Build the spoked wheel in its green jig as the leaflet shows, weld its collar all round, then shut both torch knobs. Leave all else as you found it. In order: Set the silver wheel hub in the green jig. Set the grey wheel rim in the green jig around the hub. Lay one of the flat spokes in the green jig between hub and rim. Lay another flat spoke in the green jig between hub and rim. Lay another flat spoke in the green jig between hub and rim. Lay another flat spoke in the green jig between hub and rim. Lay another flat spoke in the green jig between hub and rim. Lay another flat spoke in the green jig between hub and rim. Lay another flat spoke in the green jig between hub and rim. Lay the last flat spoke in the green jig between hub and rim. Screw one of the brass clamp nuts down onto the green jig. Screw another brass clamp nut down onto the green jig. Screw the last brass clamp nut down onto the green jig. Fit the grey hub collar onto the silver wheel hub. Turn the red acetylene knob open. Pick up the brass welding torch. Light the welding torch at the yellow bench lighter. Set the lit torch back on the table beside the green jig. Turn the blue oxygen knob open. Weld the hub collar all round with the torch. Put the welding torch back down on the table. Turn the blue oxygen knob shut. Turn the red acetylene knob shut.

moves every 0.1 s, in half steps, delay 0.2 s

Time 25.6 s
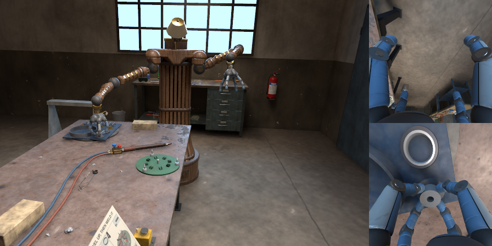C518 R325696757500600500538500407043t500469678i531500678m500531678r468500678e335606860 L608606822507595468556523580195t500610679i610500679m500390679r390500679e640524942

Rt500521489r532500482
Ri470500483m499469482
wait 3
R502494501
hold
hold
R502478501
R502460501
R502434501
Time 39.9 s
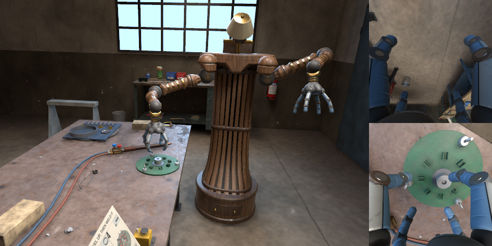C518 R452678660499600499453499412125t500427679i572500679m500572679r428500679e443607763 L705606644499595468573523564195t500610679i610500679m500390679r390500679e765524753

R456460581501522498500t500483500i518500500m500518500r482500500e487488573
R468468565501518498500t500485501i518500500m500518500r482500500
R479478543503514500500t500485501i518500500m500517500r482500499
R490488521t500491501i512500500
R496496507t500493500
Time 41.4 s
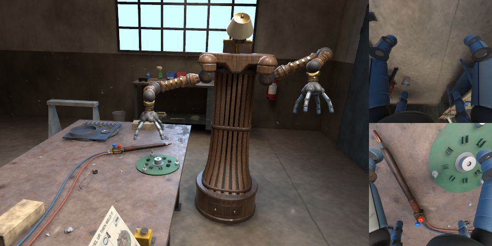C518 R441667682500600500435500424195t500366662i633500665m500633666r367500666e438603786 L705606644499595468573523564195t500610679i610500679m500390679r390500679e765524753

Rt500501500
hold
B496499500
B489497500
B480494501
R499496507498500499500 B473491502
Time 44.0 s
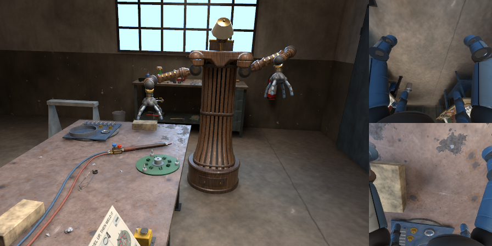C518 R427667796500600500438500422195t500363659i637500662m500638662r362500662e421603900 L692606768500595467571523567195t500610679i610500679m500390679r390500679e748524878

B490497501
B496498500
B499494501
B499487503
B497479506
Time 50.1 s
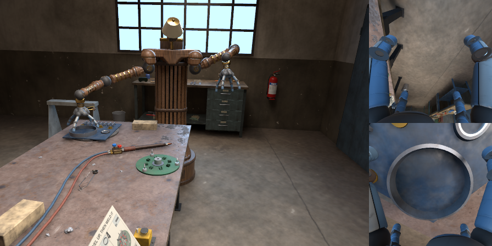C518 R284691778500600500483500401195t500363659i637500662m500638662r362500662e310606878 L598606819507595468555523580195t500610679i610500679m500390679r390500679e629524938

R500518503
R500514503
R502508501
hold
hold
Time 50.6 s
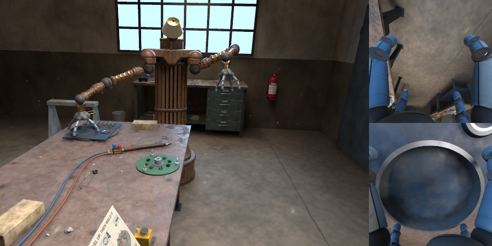C518 R284699778500600500483500401195t500363659i637500662m500638662r362500662e312610877 L598606819507595468555523580195t500610679i610500679m500390679r390500679e629524939

Rt500503503i497500502m500497502r503500502
Rt500508508i490500505m500490505r509500505
Rt500512510i487500508m500487508r513500507
Rt500511509i488500508m500488508r512500507
Rt500511508i490500507m500490507r510500506
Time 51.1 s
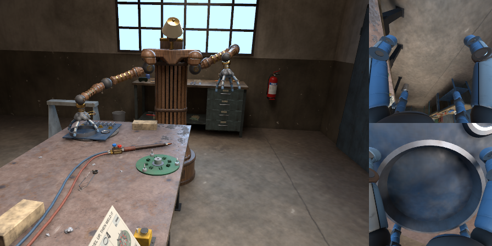C518 R284700778500600500483500401195t500369664i632500665m500632665r368500665e312610877 L598606819507595468555523580195t500610679i610500679m500390679r390500679e629524938

Rt500503502i498500501m500493505r501500501
Rt500502500i490500504m500490504r509500504
Rt500513504i473500510m500473510r525500510
Rt500524508i457500513m500458512r542500513
Rt500527508i454500512m500455511r545501512
Rt500526508
Rm500457511
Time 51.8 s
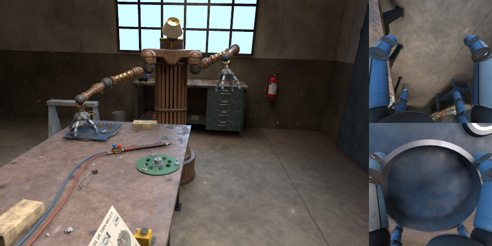C518 R284699778500600499483499401195t500377670i622500671m500621671r377499670e312610877 L598606819507595468555523580195t500610679i610500679m500390679r390500679e629524938

hold
Rm500458511r543500512
hold
R502494504
R502480504
R500458503
R500422500e487460500
R502390501e483448498
R503384503e484448500
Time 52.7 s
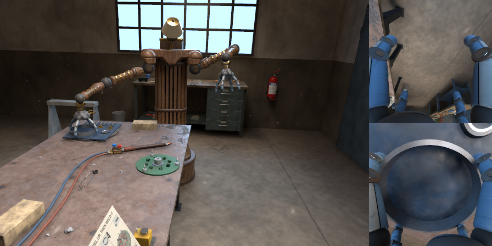C518 R284695778500600500483500401195t500377669i621499671m500620671r377499669e311609878 L598606818507595468555523580195t500610679i610500679m500390679r390500679e629524939

R503396503t500527509i456500512m500459511e489454498
R502420501e494464492
R500444500e498474490
R502468501e499484492
Re501492493
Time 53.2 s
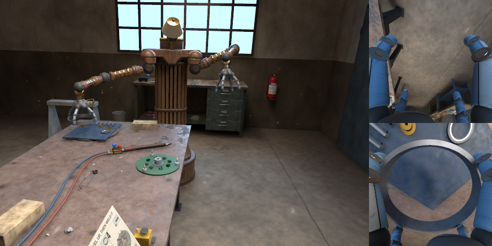C518 R284671778500600500483500401195t500377669i621499671m500620671r377499669e307596881 L598606819507595468555523580195t500610679i610500679m500390679r390500679e629524939

hold
Ri457499511m500460511r543499512
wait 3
R503488503
hold
R503488503t500528509m500461510
hold
hold
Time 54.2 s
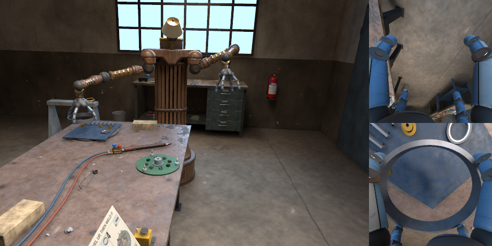C518 R284670778500600500483500401195t500377669i621499671m500620671r377499669e306596881 L598606819507595468555523580195t500610679i610500679m500390679r390500679e629524939

B500502499
B501508498
B502516496
Rt500529510i457498512m500462511 B503524494
B505532493
B506540491
B507546489
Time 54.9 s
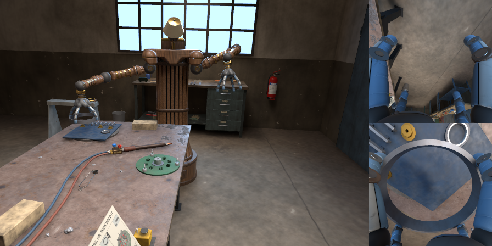C518 R288670780501600500482500402195t500377669i621499671m500620671r377499669e312596882 L603606817507595468556523580195t500610679i610500679m500390679r390500679e636524937

B507552487
B508557487
B509561486
B510564485
Ri457497512m500463511r543498512 B510567484
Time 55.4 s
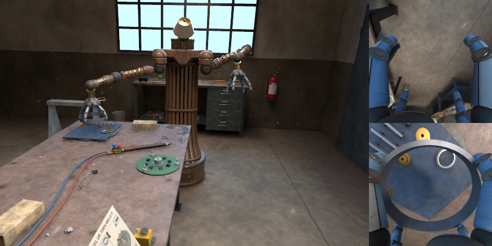C518 R308670786500600500478500402195t500377670i621499671m500620671r377499669e336596887 L624606809505595468559523577195t500610679i610500679m500390679r390500679e662524927

B510568483
B510568483
B510568484
B509566485
B509563485
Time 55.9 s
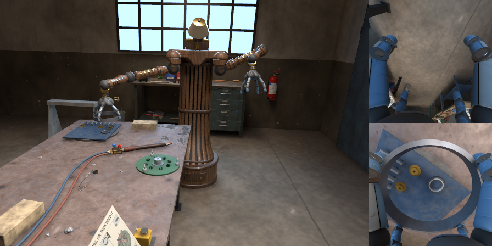C518 R336670793500600500472500404195t500377670i621499671m500620671r377499669e370596892 L653606797503595468564523573195t500610679i610500679m500390679r390500679e698524912

B509559485
Rt499530510r543497512 B508554487
B507549488
B506542490
B505535491
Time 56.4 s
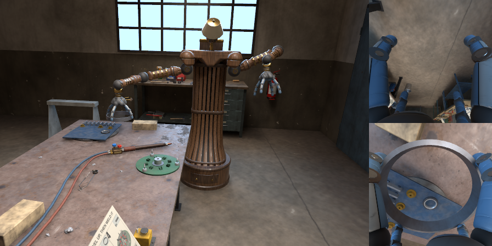C518 R364670798500600500466500406195t500377670i622499671m500620671r377499669e406596896 L681606783501595468568523569195t500610679i610500679m500390679r390500679e734524894

B504528493
Rt499531510i458497511m500464510 B502520495
B501512498
B501504499
B504501500
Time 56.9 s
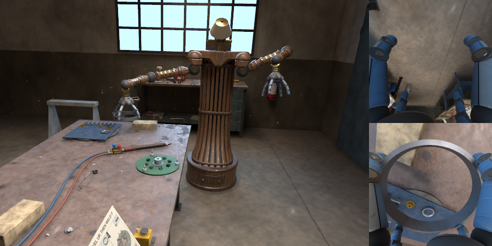C518 R376669800500600500464500407195t500377670i622499671m500620671r377499669e418596897 L692606776500595468570523568195t500610679i610500679m500390679r390500679e746524888

B509502500
B514504499
B519505498
Rm499465510 B525507499
B529509499
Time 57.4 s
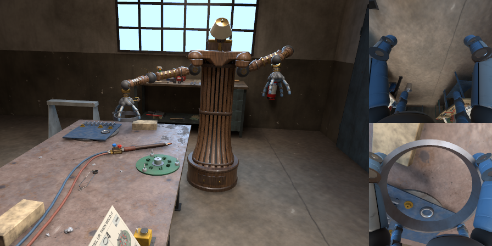C518 R376670798500600499463500407195t500377670i622499670m500620671r377499669e420596893 L692606773501595467570523567195t500610679i610500679m500390679r390500679e748524883

B533510498
B538510497
B542511498
B545512498
B547514497
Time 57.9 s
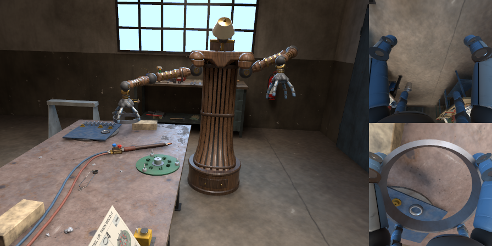C518 R378670782500600500463500407195t500377670i622499671m500620671r377499669e422596877 L694606754500595467571523567195t500610679i610500679m500390679r390500679e750524865

Rt499532510m500466510r544496512 B550514497
B552515497
B554515497
B554515497
B555515497
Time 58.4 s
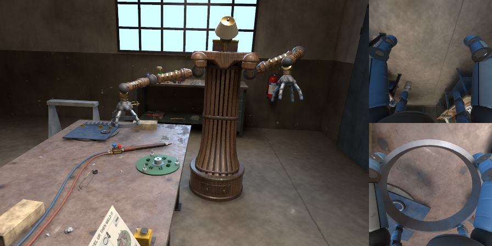C518 R381670753500600500462500408195t500377670i622499671m500621671r377499669e427596845 L697606723500595468571523566195t500610679i610500679m500390679r390500679e754524829

B555515497
B554515497
B553515497
Rt499533510i458496511m500467510 B551515497
B549514497
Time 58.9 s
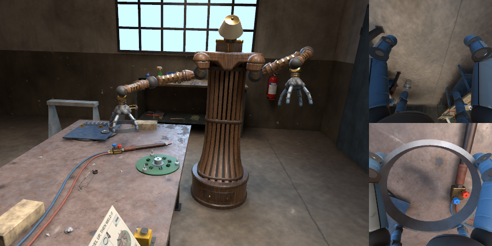C518 R384670727500600500461500408195t500377670i622499671m500621671r377499669e429596822 L698606693500595468572523565195t500610679i610500679m500390679r390500679e757524803

B546513497
B543512497
B539511498
B535510498
B531508498
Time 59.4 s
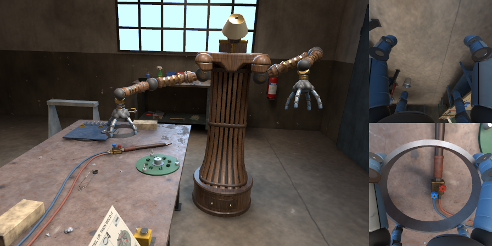C518 R386670702500600500460500408195t500378670i622499670m500621671r377499670e432596797 L700606665499595468573523565195t500610679i610500679m500390679r390500679e760524774

B527507498
B522506499
B517505499
Rt499533510i459496511m499468510 B511503500
B505502500
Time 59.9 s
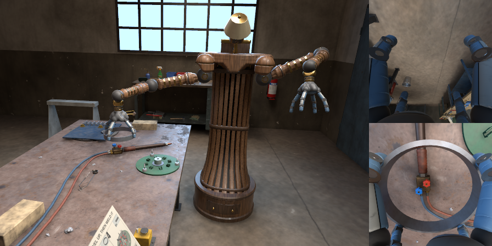C518 R386670687500600500459500409195t500378670i622499670m500621671r377499670e434596781 L701606647499595468573523564195t500610679i610500679m500390679r390500679e761524756

hold
hold
hold
hold
hold
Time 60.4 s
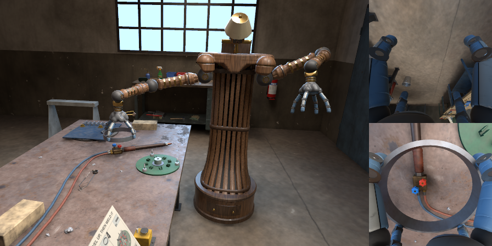C518 R387670685500600500459500409195t500378670i622499670m500621671r377499670e434596778 L701606645499595468573523564195t500610679i610500679m500390679r390500679e762524753

hold
hold
hold
R525492493
R550496479500498500500
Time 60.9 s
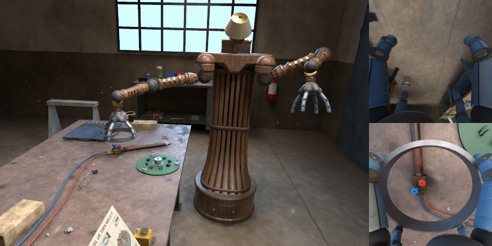C518 R387670684500600500459500409195t500378670i622499670m500621671r377499670e434596778 L701606644499595468573523564195t500610679i610500679m500390679r390500679e762524752

R581500462
R606500451500498500500t499534510m500469510e507516477
R621504446500496500500e508514470
R622504444500496500500e510512461
R623504443500496500500e512514452
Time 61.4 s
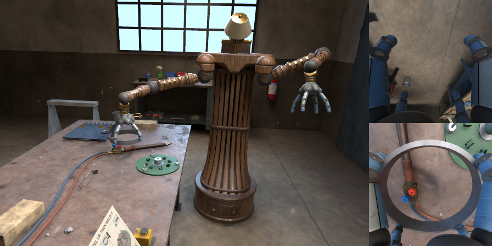C518 R403672676500600500460500408195t500378670i622499670m500621671r377499669e435599776 L701606644499595468573523564195t500610679i610500679m500390679r390500679e762524752

R623506443501496498500e516514445
R623508443500496497500e520518440
R622504444498494499500e521514439
R618504449e524512436 L503500503
R607506453500496500500e527512436
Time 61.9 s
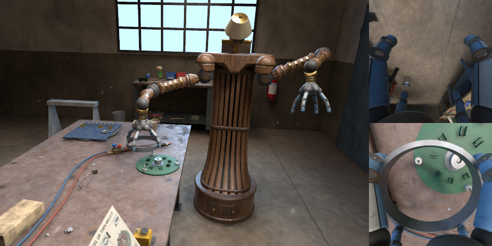C518 R436676659500600500462500407195t500378670i622500670m500621671r377500670e439604764 L701606644499595468573523564195t500610679i610500679m500390679r390500679e762524752

R573520468e522516453
R539532486e517520475
R513528498e511520491
R502516501e505510497
Rt499534510m499470510r543494512e503502497
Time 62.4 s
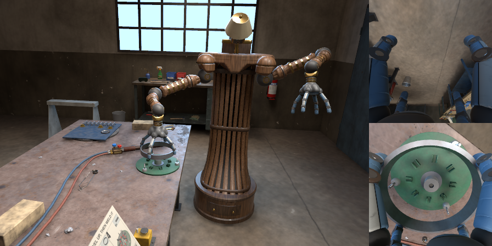C518 R460685648499600501465500406195t500378670i622500670m500621670r377500670e445610751 L702606644499595468573523564195t500610679i610500679m500390679r390500679e762524753

R500492503
hold
hold
R499502502
R497514500
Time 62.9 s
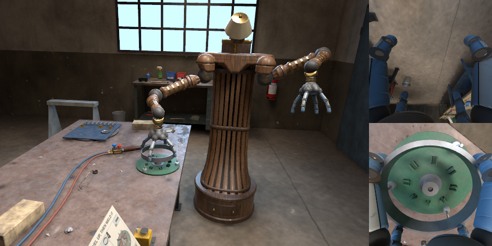C518 R460687648500600500465500406195t500378670i622500670m500622670r377500670e445611751 L701606644499595468573523564195t500610679i610500679m500390679r390500679e762524753

R500522500e507510492
R502522501e507510492
R502524501e508512494
R502522501e508512494
R502516501e507510495
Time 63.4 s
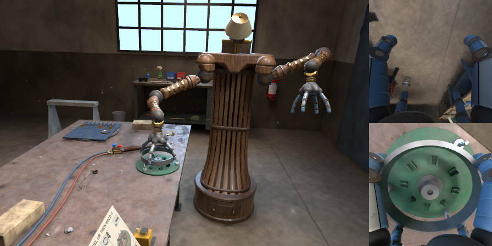C518 R459693647500600500465500406195t500378670i622500670m500622670r377500670e446613751 L701606644499595468573523564195t500610679i610500679m500390679r390500679e762524753

R500510503e505508494
R502508504e505506494
R503508503e505506494
R502508501e505506494
R502506501e505504494
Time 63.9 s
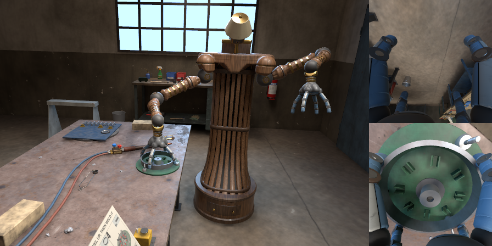C518 R459701648500600500465500406195t500378670i622500670m500622670r377500670e448617751 L701606644499595468573523564195t500610679i610500679m500390679r390500679e762524753

R502500501e504500493
R500494503500500500500e501498496
Re502500491
Rt499535510i460494511m499470510
R500500503t499526509i470496510m499478508r532496511
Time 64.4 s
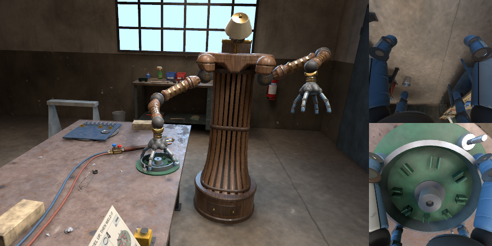C518 R459703647500600500465500406195t500378670i622500670m500622670r377500670e448618751 L702606644499595468573523564195t500610679i610500679m500390679r390500679e762524753

Rt500508504i490499505m500493504r510499505
Rt500499500i501500500m500501500r499500500
Rt500499499i501500499m500501499r499500499
Rt500499498i501500499m500500499r499500499
Rt500498498i501500499m500501499r499500499
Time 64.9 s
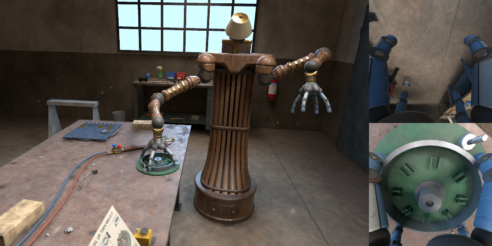C518 R459703647500600500465500406195t500376669i624500669m500624669r375500669e449618751 L702606644499595468573523564195t500610679i610500679m500390679r390500679e762524752

Rt500493494i505500497m500506497r494500497
Rt500487490i513500493m500514493r488500494
Rt500490492i513500493m500513493
Ri508500496m500507496
hold
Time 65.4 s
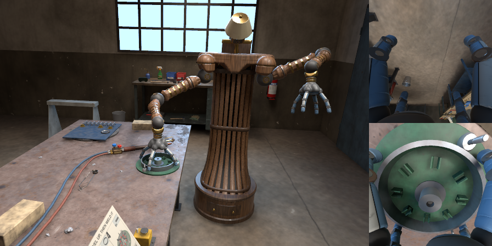C518 R459704648500600500465500406195t500366661i634500664m500634664r366500664e449618751 L702606644499595468573523564195t500610679i610500679m500390679r390500679e762524752

hold
hold
hold
R499500502
R497500500
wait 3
R500478503
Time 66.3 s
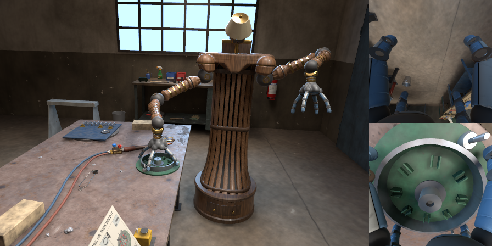C518 R459704647500600500465500406195t500363658i639500662m500638662r362500662e449618750 L702606644499595468573523564195t500610679i610500679m500390679r390500679e762524752

R500452503e490474496
R503424505500498500500e483460501
R509408513500492500500e481458507
R524408534500478500500e477460520
R538420554501466498500e476466534
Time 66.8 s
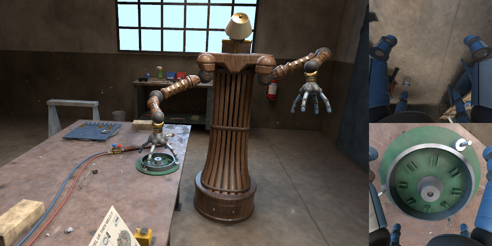C518 R459692648499600500466499406195t500363658i638500662m500638662r362500662e446613751 L702606644499595468573523564195t500610679i610500679m500390679r390500679e762524752

R546432566501458498500e477472539
R549442569501456498500e480474538
R539458555501464498500e486482528
R527472539503476497500e491486516
R514486520504488498500
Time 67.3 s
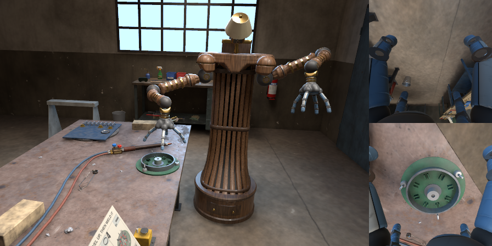C518 R470672663499600499500499400195t500363658i638500662m500638662r362500662e440604762 L702606644499595468573523564195t500610679i610500679m500390679r390500679e762524752

hold
R500500503501500498500
hold
R500498503
Rt500504504i496500503m500496503r504500503
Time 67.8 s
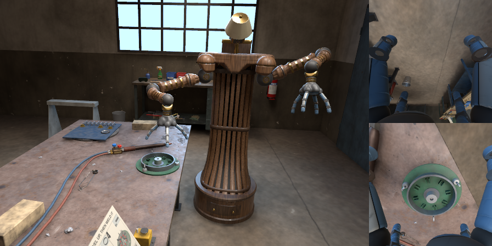C518 R473670666500600500508500400195t500363658i638500662m500638662r362500662e438602765 L702606644499595468573523564195t500610679i610500679m500390679r390500679e762524752

Rt500512511i487500509m500487509r513500509
Rt500521516i477500514m500478514r522500514
Rt500523516i476500514m500476514r524500514
Rt500517510i482500509
Ri491500505
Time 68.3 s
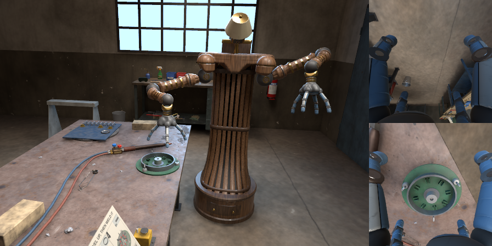C518 R473670666500600500508500400195t500379672i623500672m500623672r377500672e438602765 L702606644499595468573523564195t500610679i610500679m500390679r390500679e762524752

Rt500502501
Rt500499500
R497498503t500501500i496500500m500496500r504500500
R484498515500498500500t500508500i491500500m500491500r509500500
R467498532500496500500t500511500i489500500m500488500r512500500
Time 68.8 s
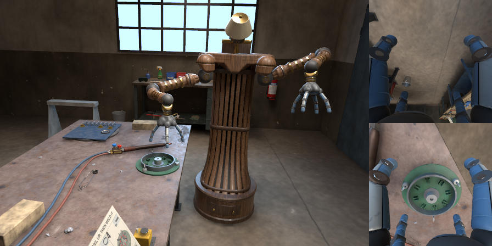C518 R473670666500600500508500400195t500391679i610500679m500610679r390500679e438602765 L702606644499595468573523564195t500610679i610500679m500390679r390500679e762524752

R443500554500494500500t500510500i489500500m500488500r512500500
R423500571500492500500t500508500i489500500m500488500r512500500
R412498583500490500500t500505500i489500500m500488500r512500500e485488593
R407498586500490500500t500505500i489500500m500488500r512500500e490484594
R405498585500490500500t500506500i489500500m500488500r512500500e495486594
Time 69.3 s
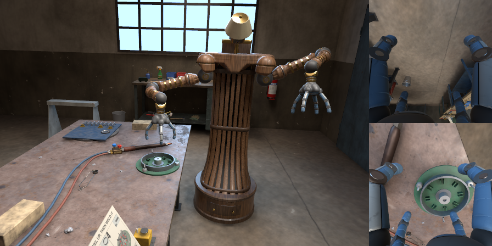C518 R459670679500600500514500401168t500405679i593500679m500592679r408500679e436602779 L702606644499595468573523564195t500610679i610500679m500390679r390500679e762524752

R408500585500490500500t500507500i489500500m500488500r512500500e501490588
R407498586502490501500t500508500i489500500m500488500r512500500e503488585
R407498586502490501500t500509500i489500500m500488500r512500500e506484579
R407498586500490500500t500509500i488500500m500488500r512500500e510486574
R407498586500490500500t500510500i488500500m500488500r512500500e512488569
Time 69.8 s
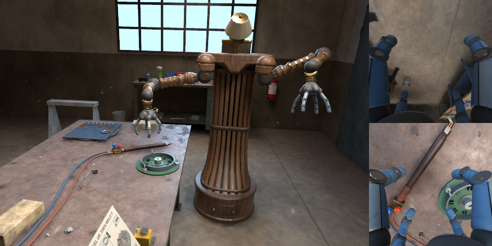C518 R433670703500600500524500403139t500415679i577500679m500574679r426500679e435598806 L701606644499595468573523564195t500610679i610500679m500390679r390500679e762524752

R407498586502490501500t500510500i488500500m500488500r512500500e511486557
R411498582502490501500t500510500i488500500m500488500r512500500e512486553
R431498565502492501500t500511500i488500500m500488500r512500500e510490538
R452498546500494503500t500512500i487500500m500488500r512500500e506492524
R460498537500496503500t500512500i487500500m500488500r512500500e504494517
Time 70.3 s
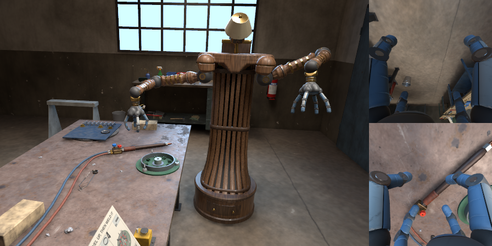C518 R408670727501600500534500406106t500431679i559500679m500557679r443500679e439595825 L701606644499595468573523564195t500610679i610500679m500390679r390500679e762524752

R460498537500496500500t500513500i487500500m500488500r512500500e501472517
R460498540500496500500t500513500i487500500m500488500r512500500e494420513
R455496546502494501500t500513500i487500500m500488500r512500500e490390505
R448494551500494503500t500513500i487500500m500488500r513500500e495402503
R451494547499496502500t500513500i494500500m500494500r506500500e502428504
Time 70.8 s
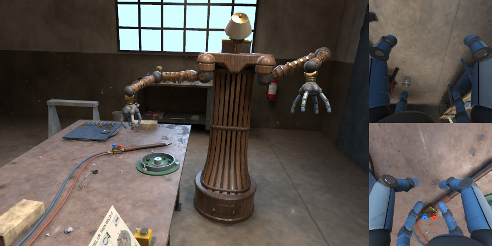C518 R396670738500600500539500408068t500451679i540500679m500539679r461500679e440586831 L701606644499595468573523564195t500610679i610500679m500390679r390500679e762524752

R458496540500496500500t500513500i493500500m500494500r506500500e501450498
R474500527500496500500t500503499i495500498m500496498r505500498e501472498
R490496512t500509496i482500493m500483493r517500493
R499498504t500505500i499500500m500499500r501500500
Rt500508498i492500497m500493497r507500497
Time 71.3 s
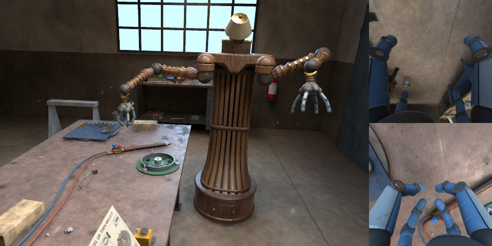C518 R385670748500600500543500410041t500467679i528500679m500528678r473500678e439568831 L701606644499595468573523564195t500610679i610500679m500390679r390500679e761524752

Rt500497502i507500503m500507503r492500503
Rt500499501m500505502
hold
R504498501
hold
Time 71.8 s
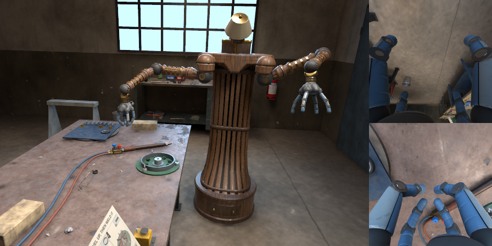C518 R385670748500600500543500409035t500471679i526500678m500526678r474500678e440568831 L701606644499595468573523564195t500610679i610500679m500390679r390500679e761524752

hold
hold
B498500500
B493498502
B485496504
B476495506
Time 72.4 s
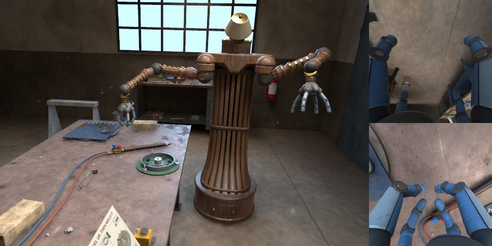C518 R385670748500600500543500410036t500472679i527500679m500527678r472500678e439568832 L702606645499595468573523564195t500610679i610500679m500390679r390500679e761524753

B468493508
B461491510
B454489512
B448488513
B443487515
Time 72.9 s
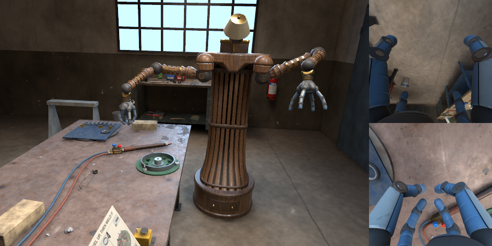C518 R386670760500600500546500411036t500472679i527500679m500527678r472500678e437568846 L706606668500595468571523567195t500610679i610500679m500390679r390500679e762524779

B439486516
B436485517
B434484517
B434484517
B434484517
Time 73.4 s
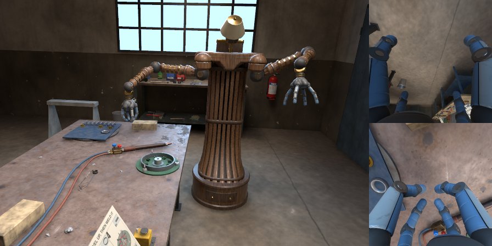C518 R387670779500600500551500414036t500472679i527500679m500527678r472500678e433568865 L711606705502595468567523570195t500610679i610500679m500390679r390500679e761524813

B435484517
B437485516
B440486515
B445487514
B450489513
